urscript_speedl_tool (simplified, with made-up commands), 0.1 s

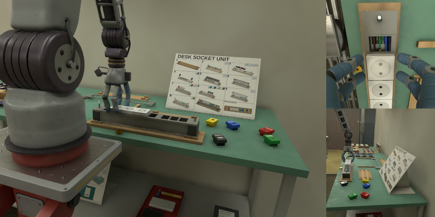R -162 243 773, 0 100 0, 28 0 96, 58, tips 18 -37 146, 18 37 146, -18 37 146, -18 -37 146. Base. Camera 322, 1 30 95, 100 -4 0

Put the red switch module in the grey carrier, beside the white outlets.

speedl(in_tool([-0.005, 0.001, -0.055, 0.00, 0.00, 0.00]), a=5)
rq_move(137)
set_thumb([0.000, 0.000, 0.000])
set_index([0.000, 0.000, 0.000])
set_middle([0.000, 0.000, 0.000])
set_ring([0.000, 0.000, 0.000])
set_base([0.000, 0.000, 0.00])
